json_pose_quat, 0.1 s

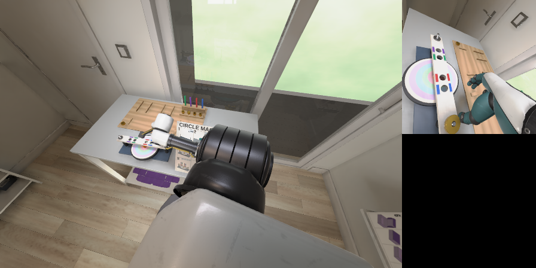R 418 -406 916, 0 0 -100, 87 -50 0, 69, tips 14 10 125, 24 94 125, 6 94 125, -10 41 66, -21 39 60. Base. Head -67 53. Camera 21 -74 1549, 23 -55 -80, -92 -39 0
{"arm": {"position": [0.418, -0.406, 0.916], "rotation": [0.001, 0.866, 0.500, 0.001], "gripper": 0.069, "thumb": [0.014, 0.010, 0.125], "index": [0.024, 0.094, 0.125], "middle": [0.006, 0.094, 0.125], "ring": [-0.010, 0.041, 0.066], "little": [-0.021, 0.039, 0.060]}, "base": [0.000, 0.000, 0.000], "head": [-1.170, 0.926]}

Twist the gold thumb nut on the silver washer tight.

{"arm": {"position": [0.405, -0.396, 0.916], "rotation": [0.001, 0.865, 0.502, 0.002], "gripper": 0.081, "thumb": [0.010, -0.002, 0.123], "ring": [-0.010, 0.041, 0.065], "little": [-0.022, 0.039, 0.059]}, "head": [-1.169, 0.926]}
